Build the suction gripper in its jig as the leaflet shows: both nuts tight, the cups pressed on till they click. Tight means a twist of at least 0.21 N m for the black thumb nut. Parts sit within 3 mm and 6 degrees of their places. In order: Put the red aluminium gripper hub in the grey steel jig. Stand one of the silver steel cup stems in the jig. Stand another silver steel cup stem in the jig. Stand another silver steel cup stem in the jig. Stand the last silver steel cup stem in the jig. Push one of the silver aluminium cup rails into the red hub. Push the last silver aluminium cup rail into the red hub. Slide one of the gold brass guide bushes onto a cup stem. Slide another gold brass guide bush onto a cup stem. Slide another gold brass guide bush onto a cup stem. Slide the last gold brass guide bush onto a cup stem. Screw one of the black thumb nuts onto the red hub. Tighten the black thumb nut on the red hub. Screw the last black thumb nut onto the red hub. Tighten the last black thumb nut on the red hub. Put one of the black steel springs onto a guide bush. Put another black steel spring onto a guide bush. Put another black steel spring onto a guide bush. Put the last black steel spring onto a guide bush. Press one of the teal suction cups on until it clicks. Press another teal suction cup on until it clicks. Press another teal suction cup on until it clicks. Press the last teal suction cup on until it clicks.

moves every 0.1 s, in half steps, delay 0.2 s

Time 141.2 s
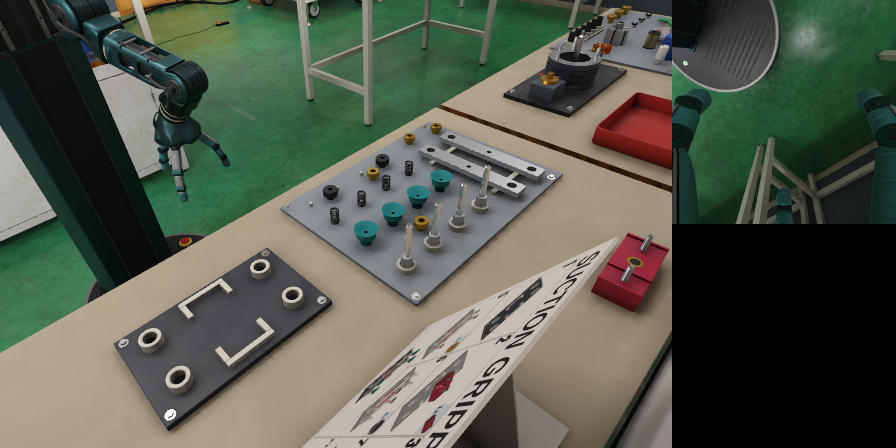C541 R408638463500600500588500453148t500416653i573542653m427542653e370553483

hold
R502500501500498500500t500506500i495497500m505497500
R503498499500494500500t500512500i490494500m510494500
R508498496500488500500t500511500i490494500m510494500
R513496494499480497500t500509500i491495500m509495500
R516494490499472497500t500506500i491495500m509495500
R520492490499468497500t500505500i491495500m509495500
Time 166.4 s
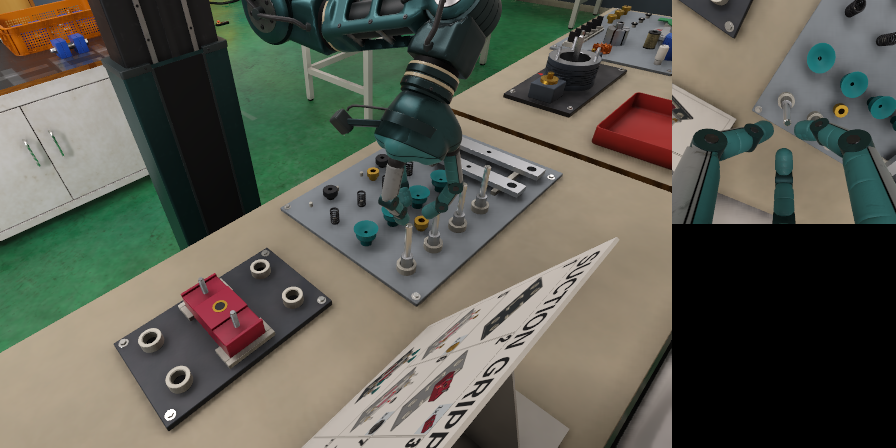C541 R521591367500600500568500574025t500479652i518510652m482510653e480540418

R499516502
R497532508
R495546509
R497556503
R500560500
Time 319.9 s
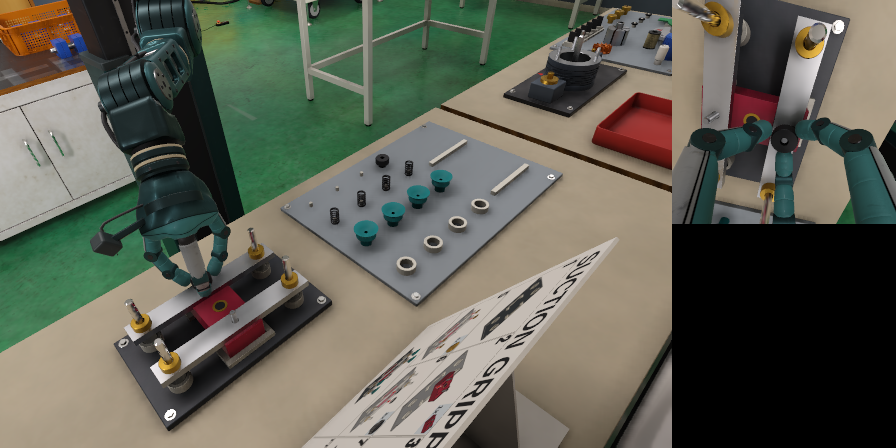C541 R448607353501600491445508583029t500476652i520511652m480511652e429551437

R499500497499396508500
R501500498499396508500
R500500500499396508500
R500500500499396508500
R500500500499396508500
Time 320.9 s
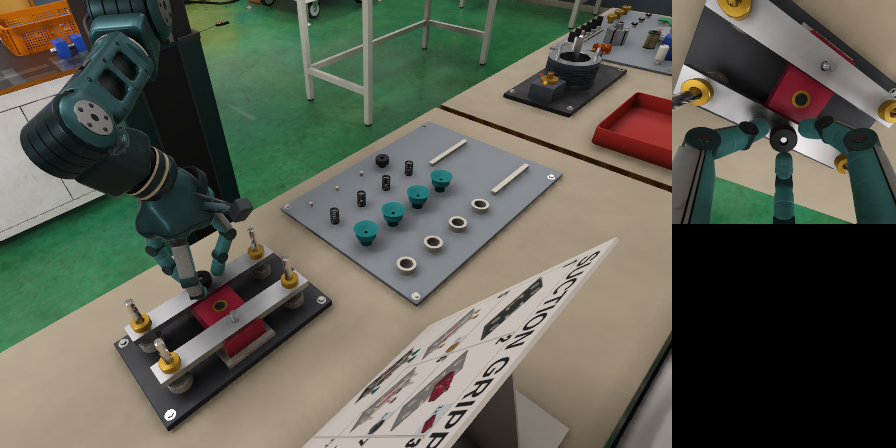C541 R448607353502600490444493418034t500474652i522513652m478513652e432532407

R502498501499396510500
R502498501499396510500
R502500501499398510500
R502500501499398510500
R502500501499396510500
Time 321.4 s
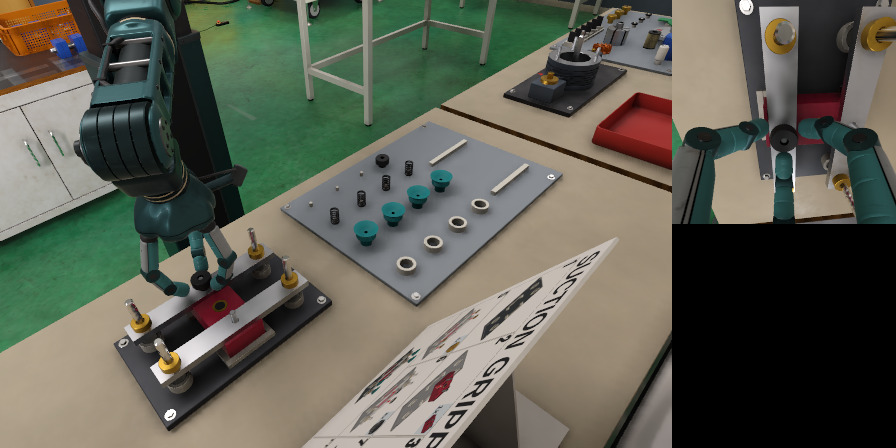C541 R448607353502600491539491408034t500474652i522513652m478513652e440528404

R500500500497396509500
R500500500497396509500
R501500503497396509500
R501502503497398509500
R499502502497398509500
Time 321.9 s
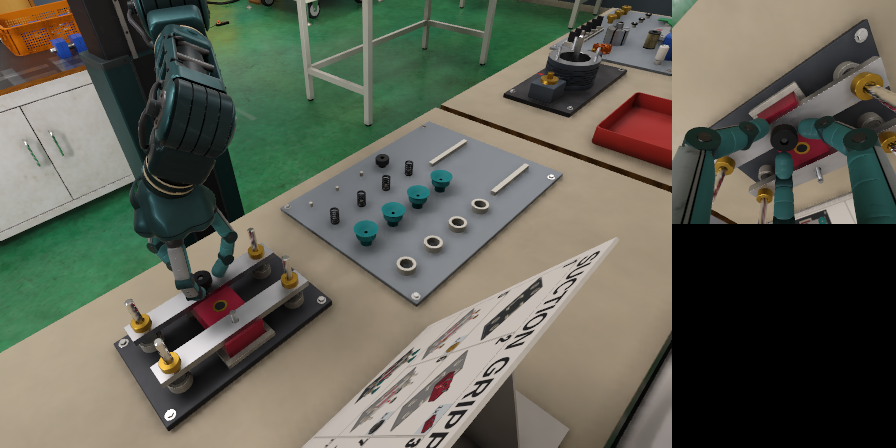C541 R448607353502600492598496483034t500474652i522513652m478513652e442539418

R500500500497396509500
R500500500497396509500
R499500502497420508500
R499500502497464503500
R500502500498492499500
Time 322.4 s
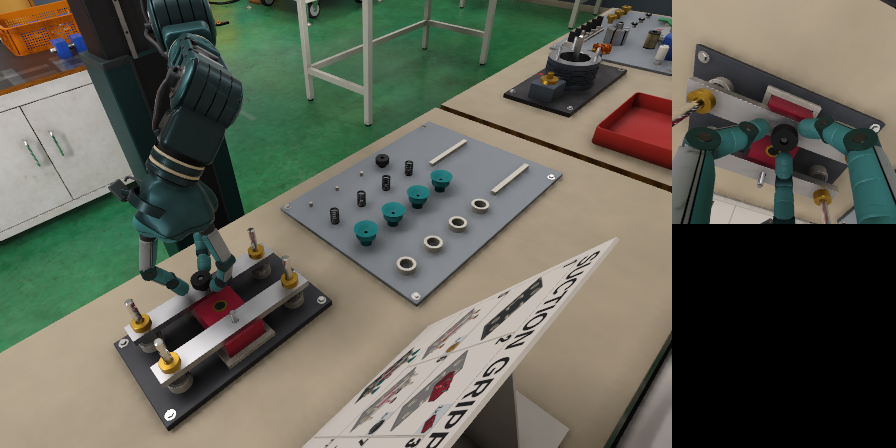C541 R448607353501600492570505571034t500474652i522513652m478513652e437549433

hold
hold
R500500500
Rt500503500i498499500m502499500
Rt500505500i496498500m504498500
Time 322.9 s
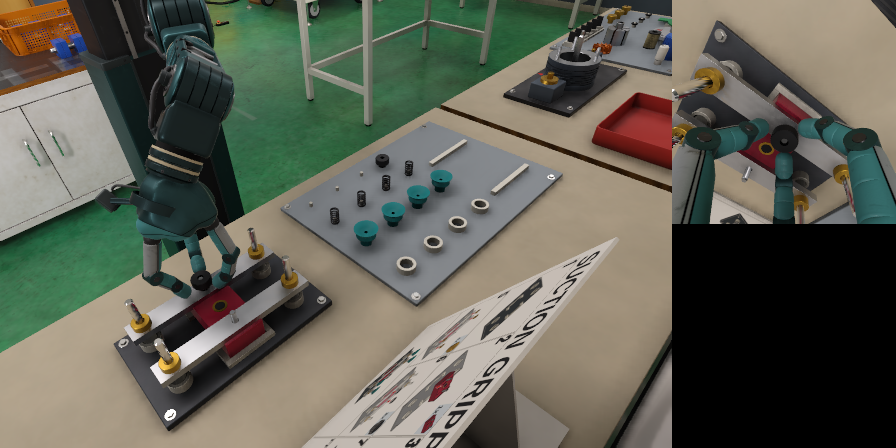C541 R448607353502600491563506577034t500474652i522513652m478513652e436549434

Rt500505500
R500500500500502500500t500505500i496498500m504498500
R500500500501510498500t500502499i498499499m502499499
R500500500501544496500t500504498i494496497m506497497
R500500500503580492500t500506497i492495496m507496496
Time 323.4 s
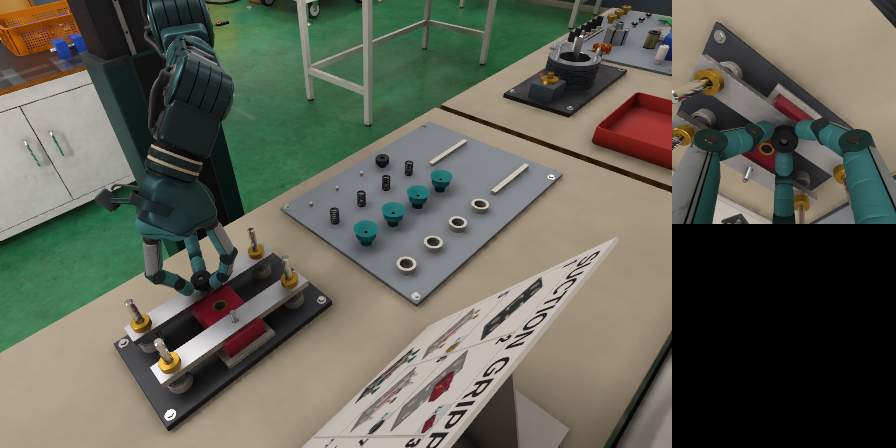C541 R448607353502600491566505575025t500480653i518511653m482511652e437549434

R502500501503598492500m507496497
R502500501503602492500t500506497i492495496m508495496
R500498500503602491500t500507497i491495496m509495496
R500498500503602491500
R501498498503602492500
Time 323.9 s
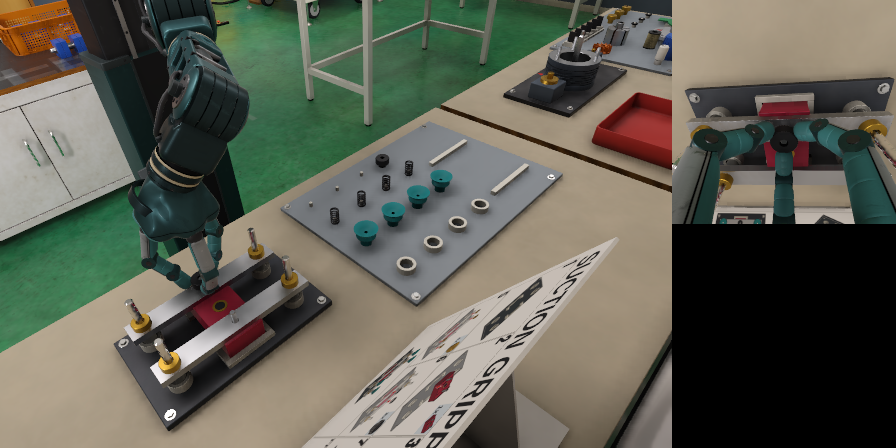C541 R448607353502600491600498497023t500480652i517510652m483510652e442540419

R501498498503602492500
R500498500501600490500
R500498500501602490500
R501498498501602490500
R501498498501602490500
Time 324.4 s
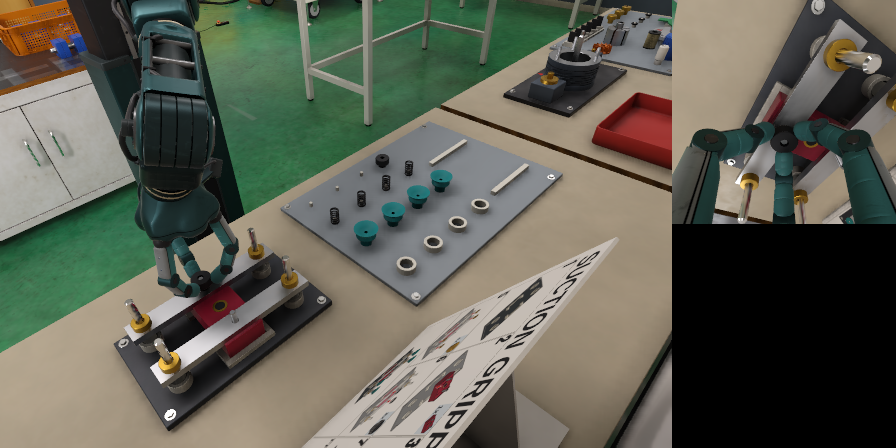C541 R448607353501600491553492416023t500481651i517510652m483510652e441529405

R500498500501602490500
R500498500501602490500i490494495
R498498499501602490500
R498498499501600490500t500506498i492495496m507496497
R498500499499600489500i491494495m508495496
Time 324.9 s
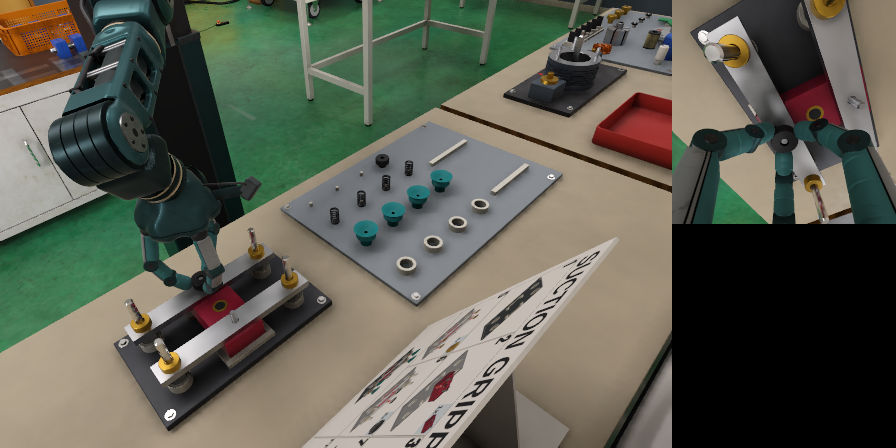C541 R448607353501600492459493409023t500480652i517510652m483510652e433531405

R500500500499602489500t500508497i491494495m508495496
R499500502501602490500
R501500503501596490500
R501500503500560494500
hold
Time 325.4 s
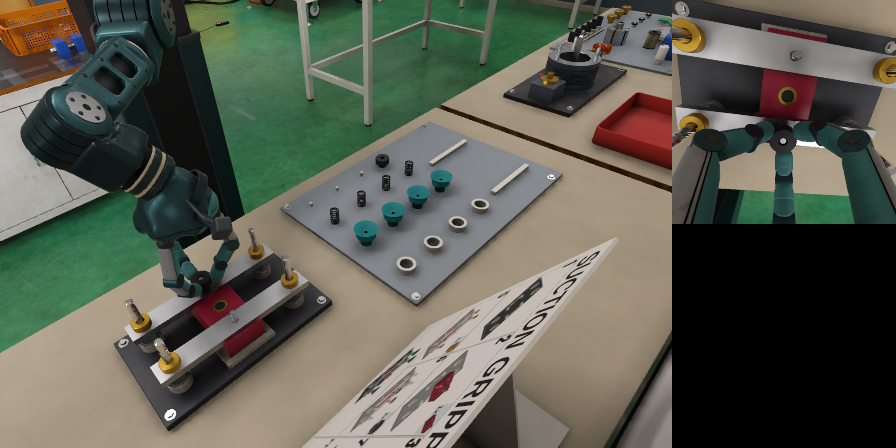C541 R448607353502600492402500480023t500480652i517510652m483510651e427543420

R500500500500504500500
hold
hold
Rt500511495i489492494m511492494
Rt500519491i479487487m521486487
R500500500500504500500t500525486i472483480m528482480
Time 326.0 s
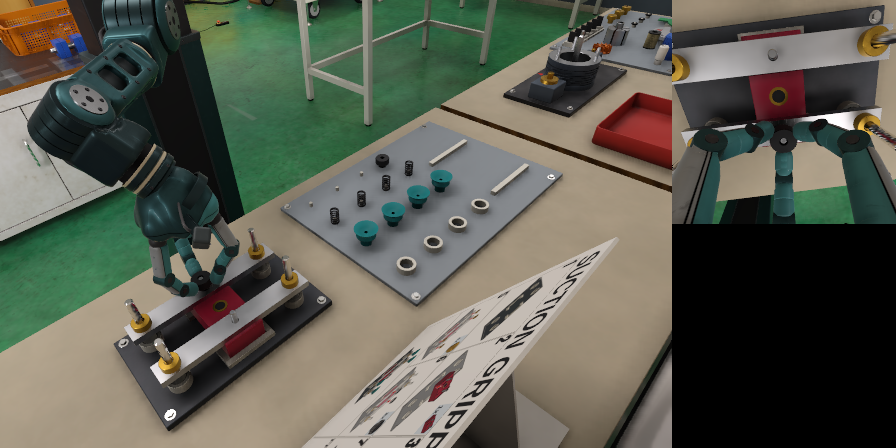C541 R448607353502600491401501489022t500480652i516509651m483510651e427544422

R500500500500516500500i472483479m528482479
R501500503500530500500i473483480m528482479
R501500503500538500500i473483481m528482480
R501500503500540500500i473483481m528482480
R501500503500540500500t500525486i473483481m528482480
R501500503500540500500i474483481m528482480
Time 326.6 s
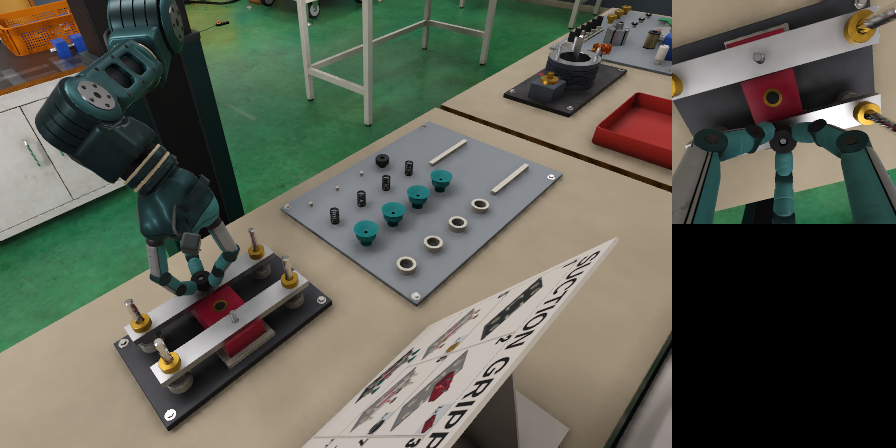C541 R448607353500600492401501511021t500481652i515509651m484509651e427546426

R502500501500540500500i474483481m528482480
R502500501497540501500i474483481m528481480
R502500501497540501500i474483481m528481480
R504500501500542500500i474484481m528481479
R504500501500542500500i474484481m528481479
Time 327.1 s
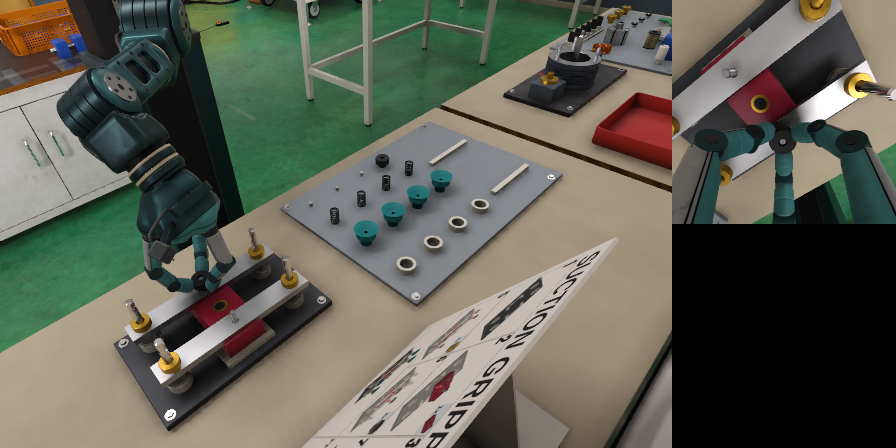C541 R448607353496600492411500545020t500481652i515509651m483510651e429549432

R502500501500542500500i474483481m528481479
R502500501498542499500i474483481m528480479
R499500502498540499500t500522487i472482479m528480479
R499500504500532500500i471482479m529480479
R499500504500526500500i471482479m529481479
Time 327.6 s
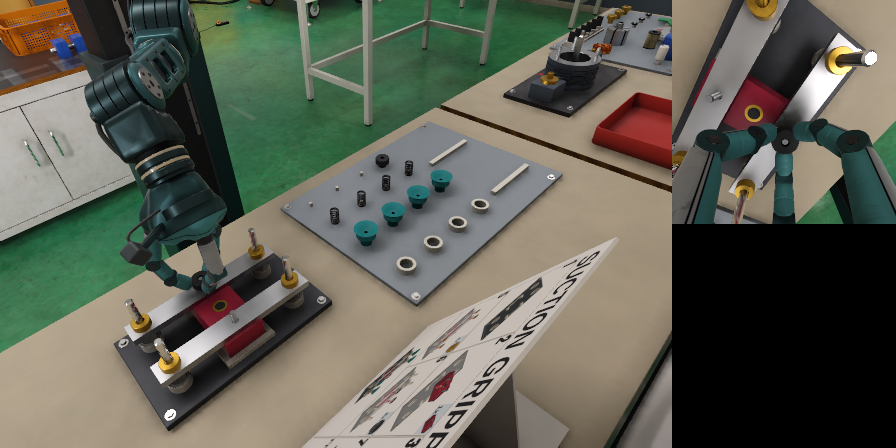C541 R449607353494600493432501574020t500484651i517510652m483510651e430550435

R497500503500522500500i470482478m528481479
R498498499499516502500i470481478m526482480
Ri470482478m525483481
Ri470481478m525483481
Ri470481478m525483481
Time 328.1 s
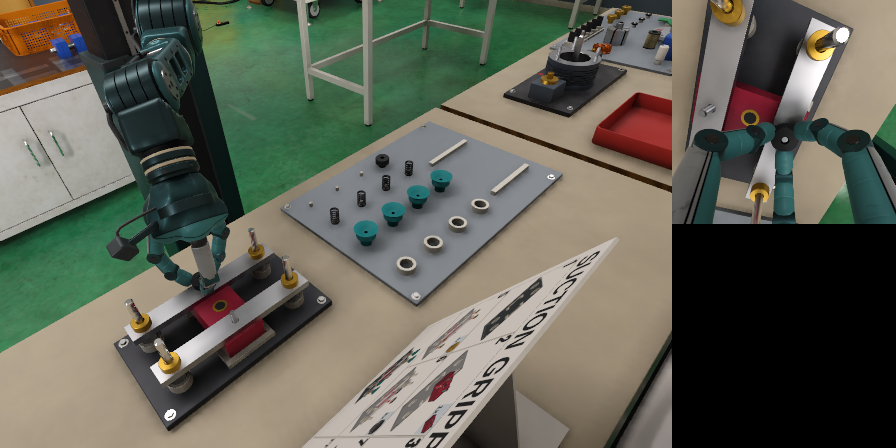C541 R449607353493600495446500584020t500482651i517510652m485508651e431550436

Ri470481477m525483481
Rt500518491i476485485m520487487
Rt500506497i491495496m507495496
Rt500499500i501500500m499500500
Rt500499500
Rt500499500i501501500m499501500
Rt500498500i501501500m499501500
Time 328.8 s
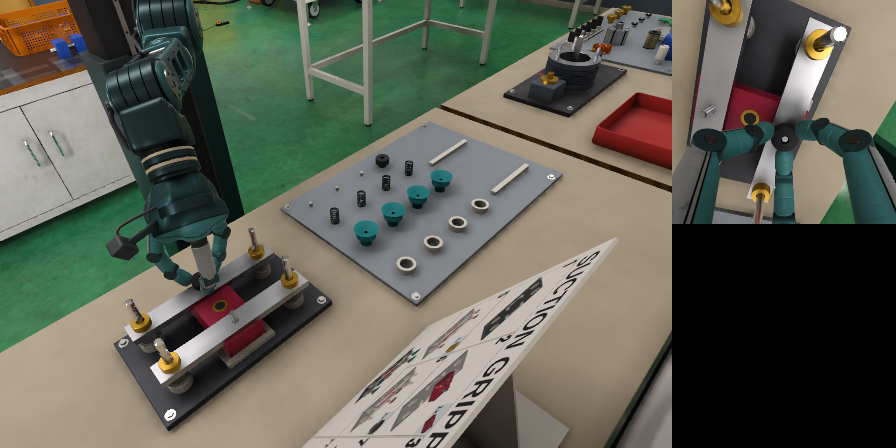C541 R448607353493600495447501585025t500479652i519511652m483510651e431550436

R498500499500502500500t500498499i502501499m499501499
Rt500498499
Rt500499500i501501500
hold
hold
hold
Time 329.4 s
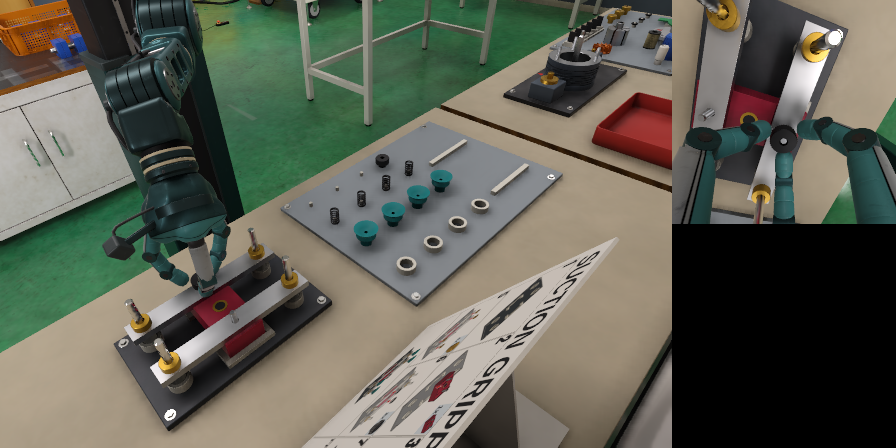C541 R448607353493600495448501585030t500477652i521512652m481511651e431550436

hold
hold
R502502501
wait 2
Rt500499500i501500500m498501501
Rm497502501
Rt500498501
R500494500m498501501
R500486500
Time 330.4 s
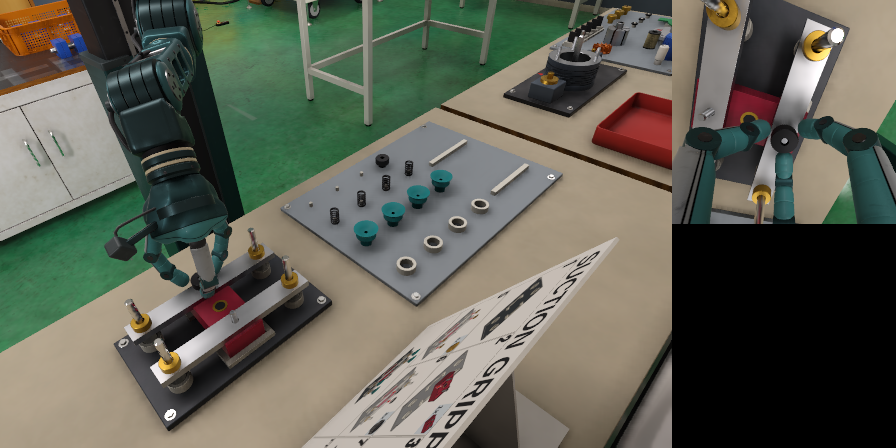C541 R448607353493600495448501585033t500475652i522512652m479512651e431550436

R503468505i501500500
R506448513500496500500
R517442531501488498500
R533450559503480499500
R545462582503474499500
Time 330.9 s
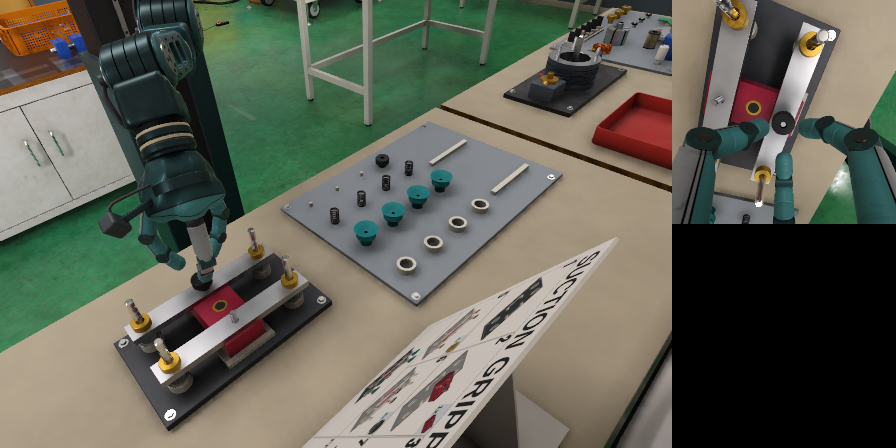C541 R450597356494600494444501583035t500474652i522513652m478513652e431551438

R550476590503472499500
R552486593503470497500
R551494595505470497500
R552498593505470497500
R552500593505470497500
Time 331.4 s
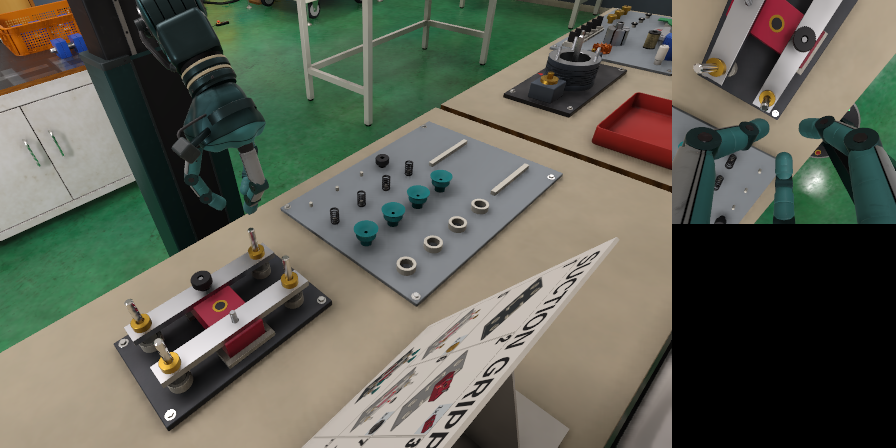C541 R463590381496600495424501565035t500474652i522513652m478513652e430555454

R551502595505470497500
R552504593504470499500
R552506593504470499500
R552512593505470497500
R548518585505472497500
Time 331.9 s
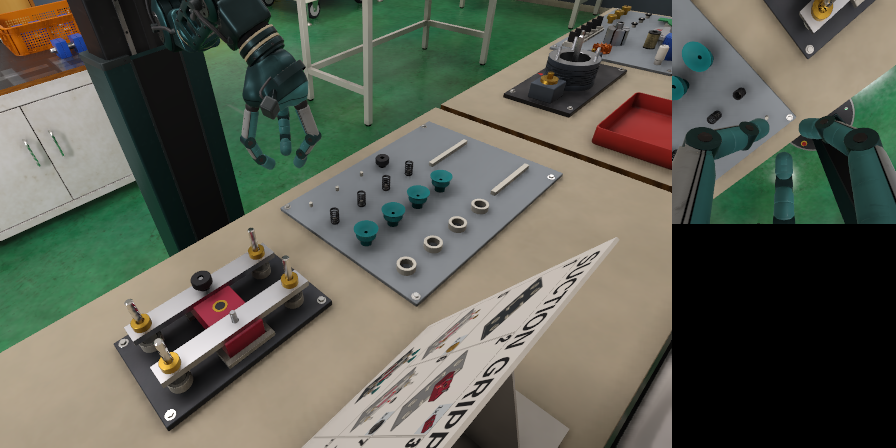C541 R478591407498600497409500541035t500474652i522513652m478513652e425556465

R544524578505476497500
R534530562503480499500
R523536545503486499500
R515534526503492499500
R507526511503496499500
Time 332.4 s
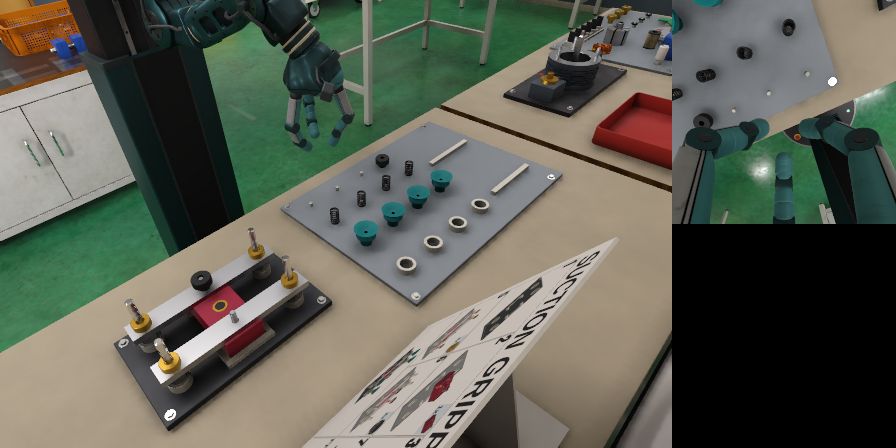C541 R488598426499600499402499521035t500474652i522513652m478513652e420555469

R503516503
hold
hold
hold
B504500500
B517500500
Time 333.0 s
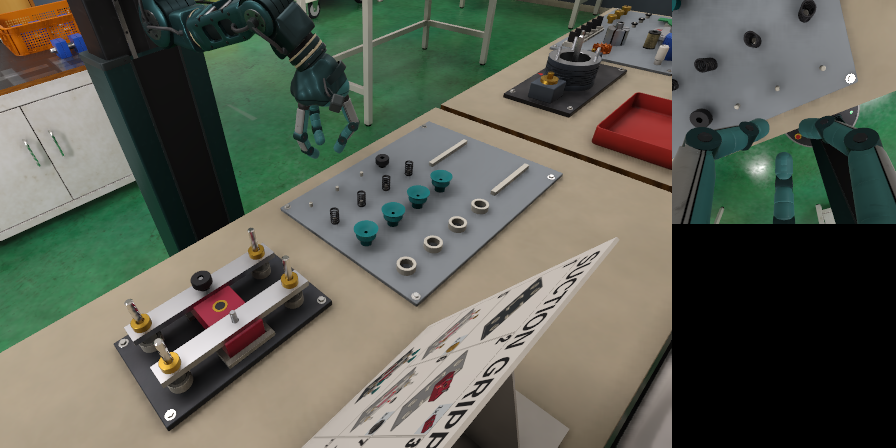C541 R489602428500600500402500519035t500474652i522513652m478513652e420555470

B532500500
B541500500
B540500500
B529500500
B513500500
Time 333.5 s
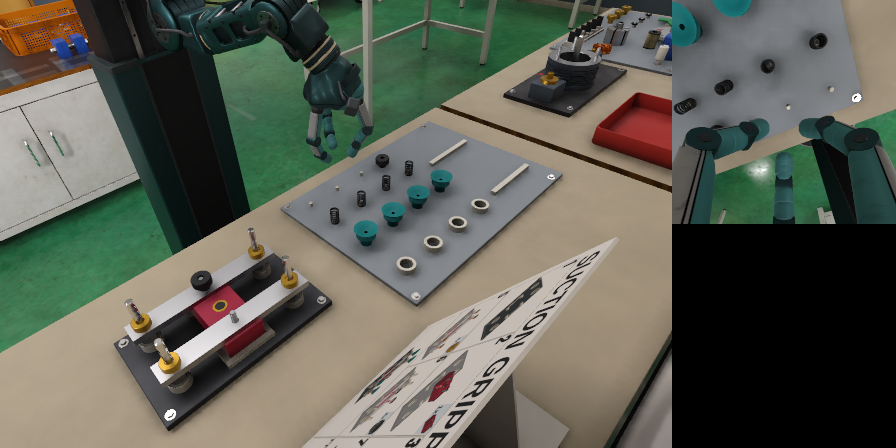C541 R500601418500600500402500519035t500474652i522513652m478513652e432555459

hold
hold
hold
hold
hold
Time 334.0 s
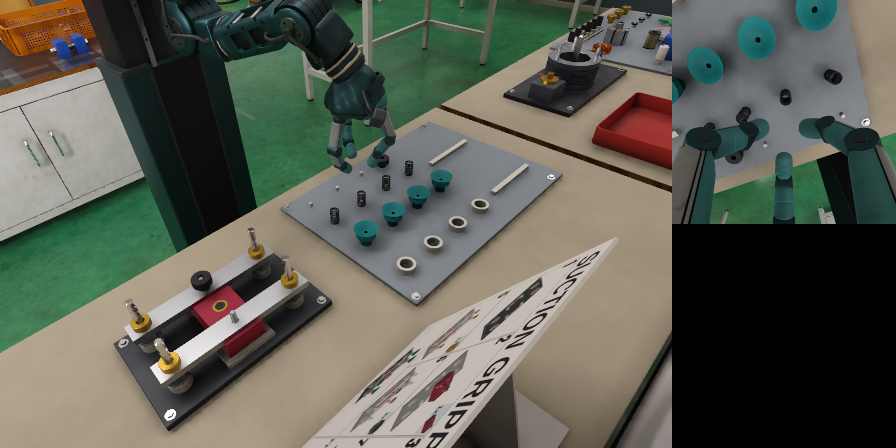C541 R502601415500600500402500519035t500474652i522513652m478513652e434555457

hold
hold
hold
hold
R503496503500498500500
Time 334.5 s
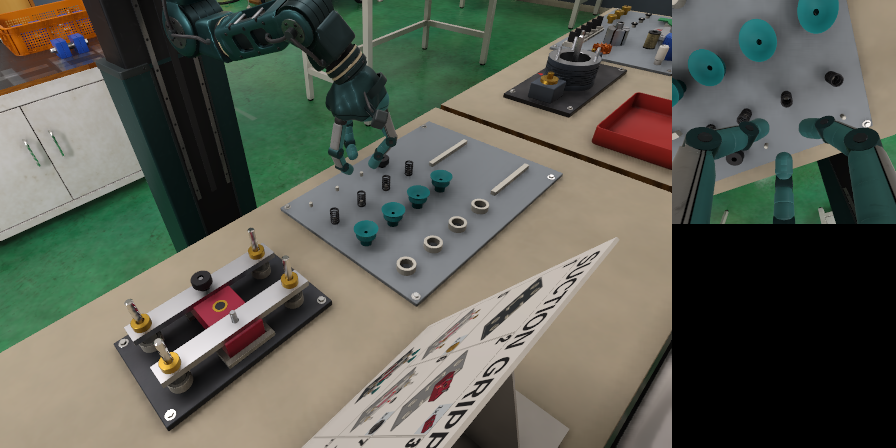C541 R504602414500600500402500519035t500474652i522513652m478513652e434555456

R510494509500496500500
R517498525500490500500
R524506544500484500500
R531514561500478500500
R534522568500474500500
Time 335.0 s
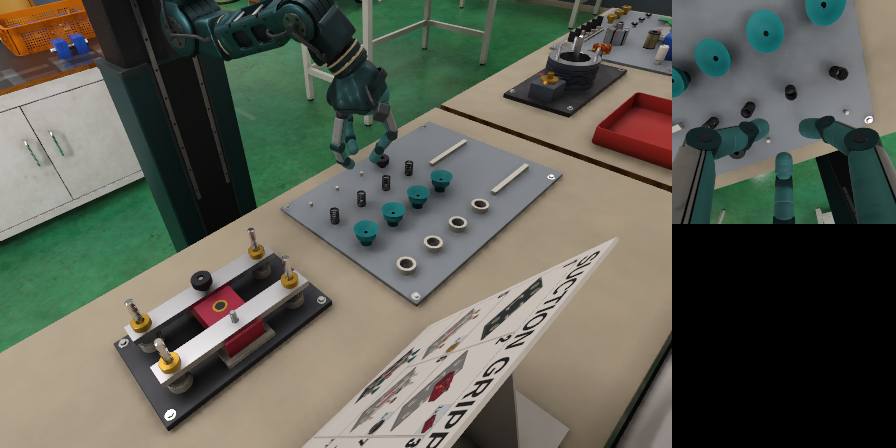C541 R506601419500600500401500514035t500474652i522513652m478513652e434555456

R536526564501474498500
R532524555501478498500
R525522544503484499500
R518518533503488499500
R510514520500492500500
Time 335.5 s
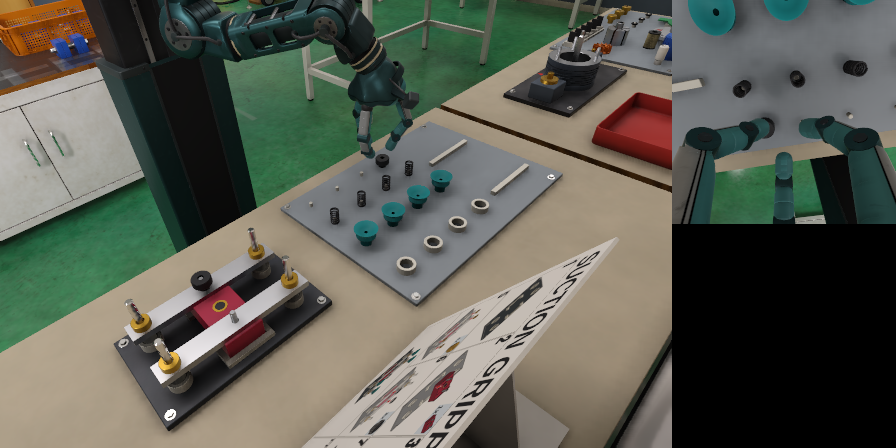C541 R515607435500600499400500492035t500474652i522513652m478513652e435555454

R504512512500496500500
hold
hold
hold
hold
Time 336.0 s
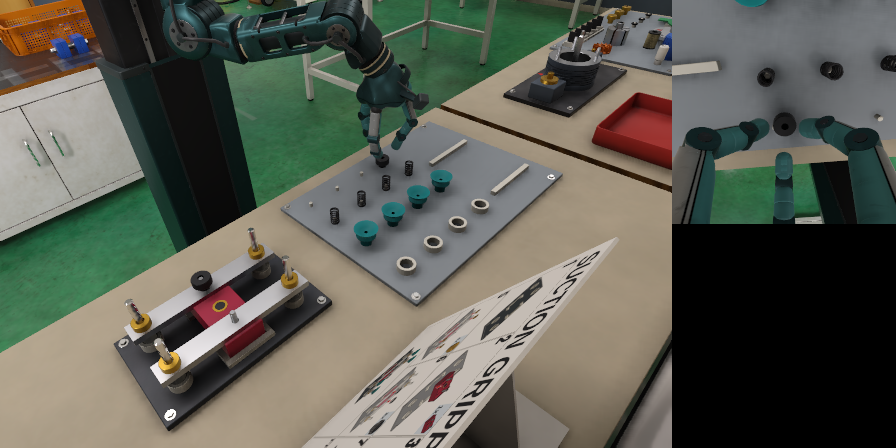C541 R517610440500600500401500486035t500474652i522513652m478513652e436555453

R501510498
R501520498
R501526498
R501528498
R500522500
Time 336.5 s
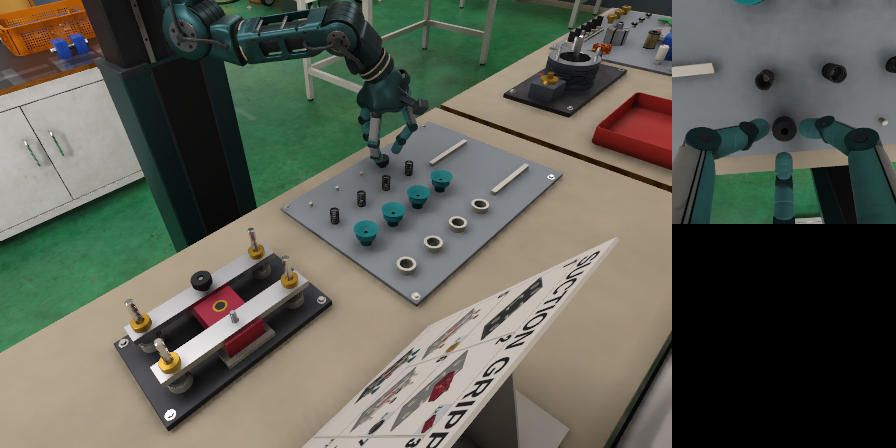C541 R517614439500600500401500487035t500474652i522513652m478513652e436555453

R500514500
hold
R500502500
hold
hold
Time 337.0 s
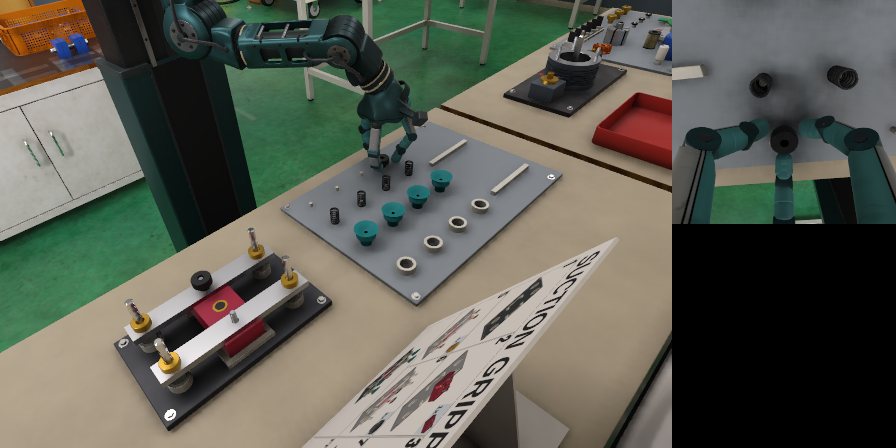C541 R517618439500600500401500487035t500474652i522513652m478513652e436555453

Rt500503500i498499500m502499500
Rt500505500i496498500m504498500
Rt500505500
Rt500505500i496498500m504498500
Ri496498500m504498500
Rt500502499i498499499m502499499
Rt500506497i493496496m507496496
Rt500510495i488493493m512493493
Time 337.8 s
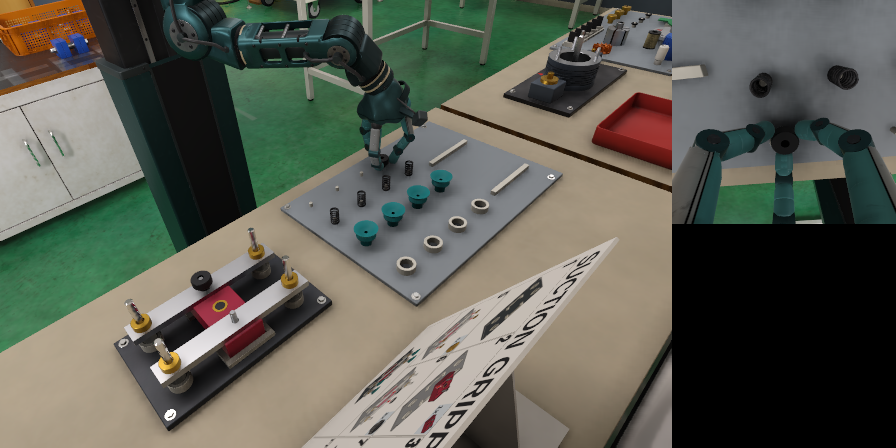C541 R517618439500600500401500487025t500480653i518511653m482511653e436555453

R500498500t500510495i487493493m513492493
R500488500i488493494m512493494
R497478497
R488470479
R476466456500498500500
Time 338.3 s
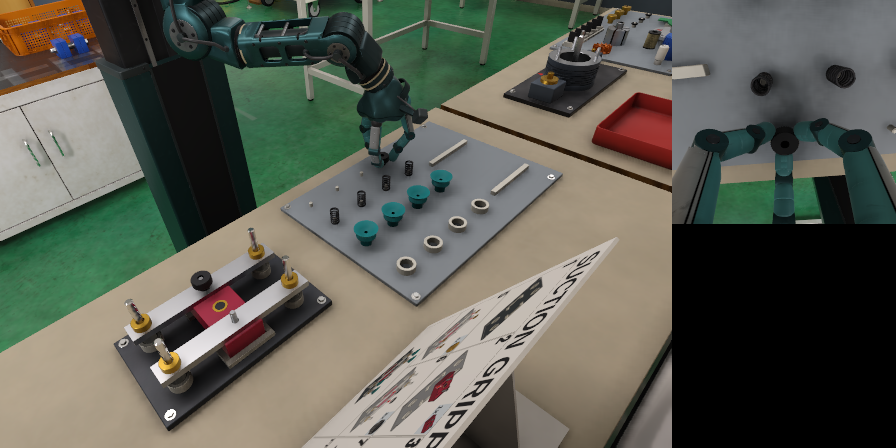C541 R517615439500600500401500487022t500481652i517510651m483510651e436555453

R463468433
R454470415500498500500
R450472410
R448474407499498502500
R451478406499498502500
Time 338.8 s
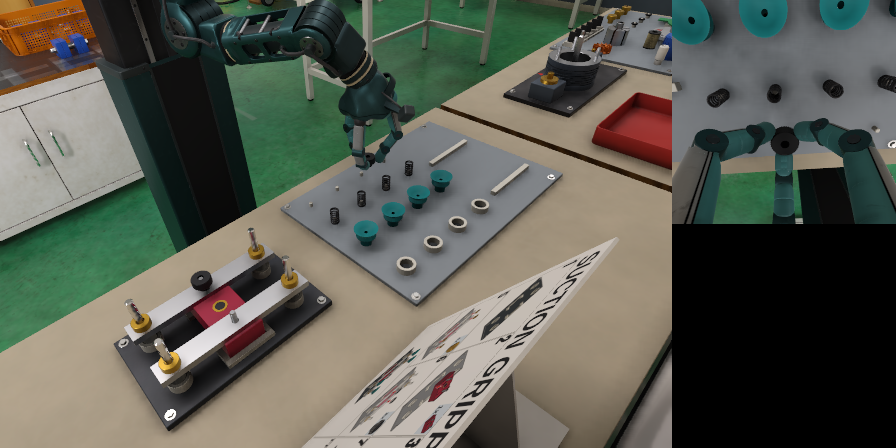C541 R506606420501600500401501485022t500481652i517510651m483510651e435555456

R451478406499498502500
R449478405499496502500
R448478407
R450478408499498502500
R451478406
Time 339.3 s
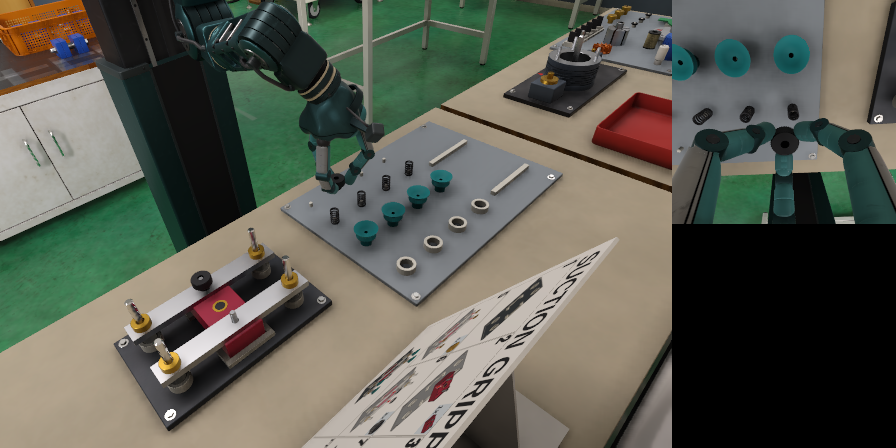C541 R492600395501600500402501483022t500481652i517510651m483510651e443555448

R449478405499498502500
R448476407
R448478407499498502500
R450480408
R450482408499498502500
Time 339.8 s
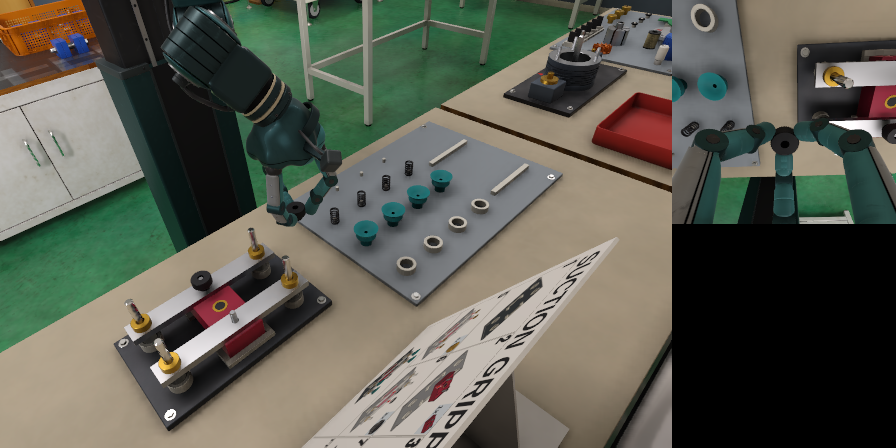C541 R478594369501600500402501481022t500481652i517510651m483510651e446552427

R450488408
R453496413499498502500
R456506422
R467518441498498499500
R478526459
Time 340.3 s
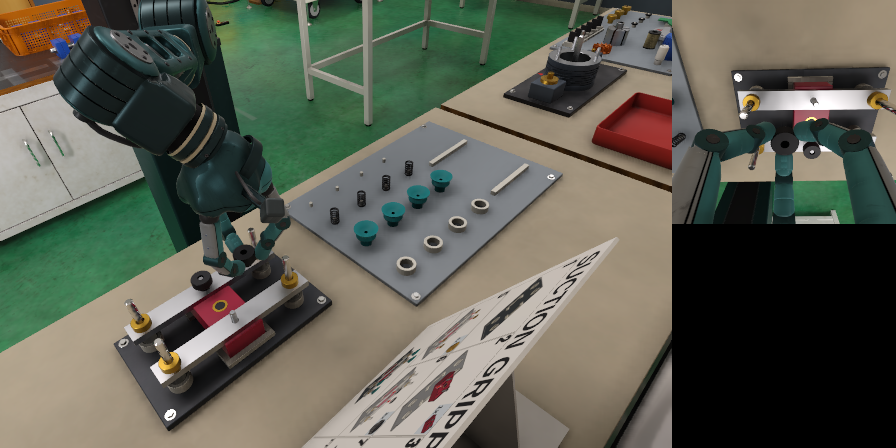C541 R465592344500600501402500479022t500481652i517510651m483510651e443542406

R488524479
R496518492
R500510500
hold
hold
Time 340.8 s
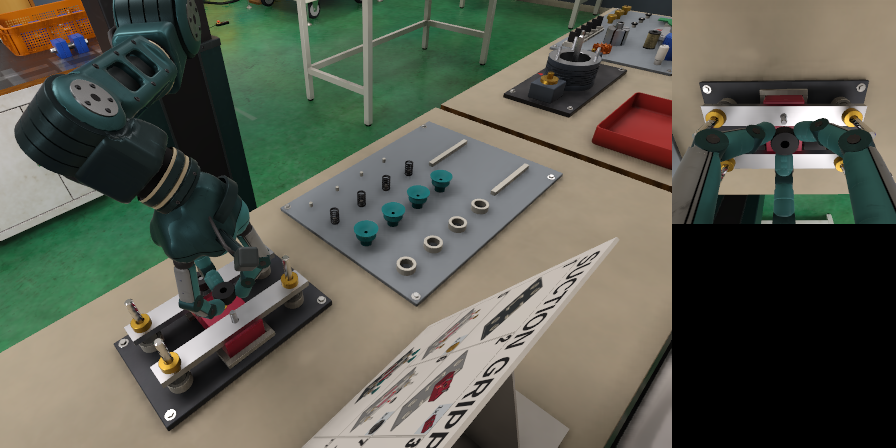C541 R462598338500600500402500478022t500481652i517510651m483510651e442538400

R500500500
R500502500
R500510500
R500520500
R502520501
R502516501
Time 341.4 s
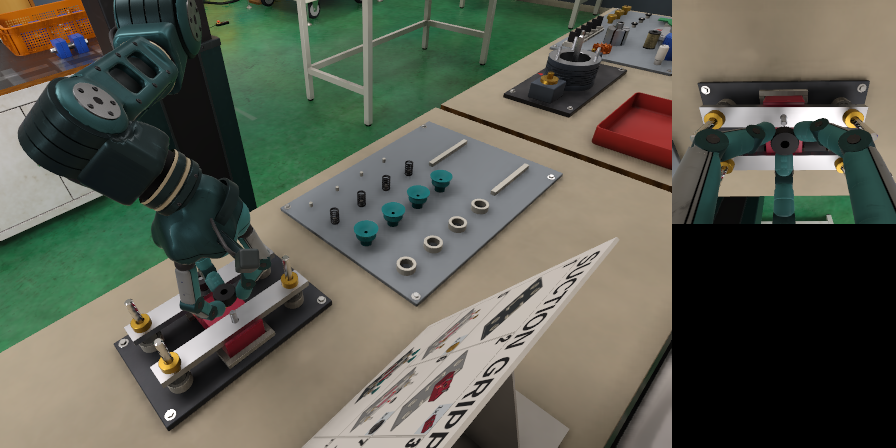C541 R462599338500600500402500478022t500481652i517510651m483510651e442538400

R500512500
R500512500
R500512500
R500512500
R500512500
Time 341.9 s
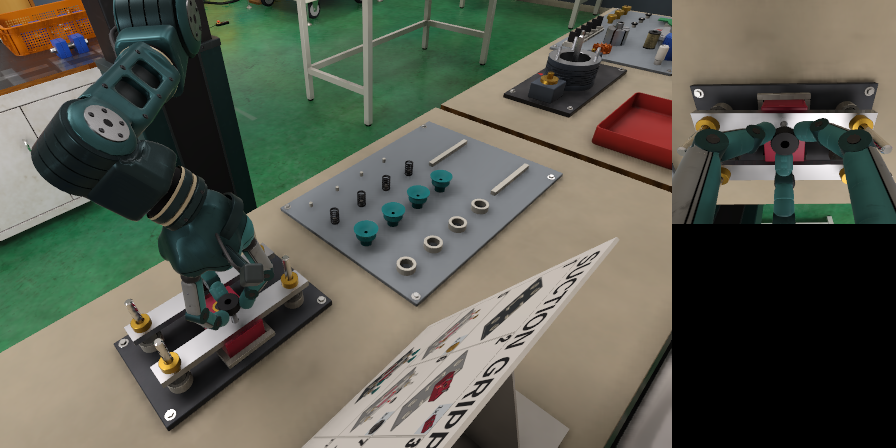C541 R462604338500600500402500478022t500481652i517510651m483510651e442538400

R500510500
R500506500
hold
hold
hold
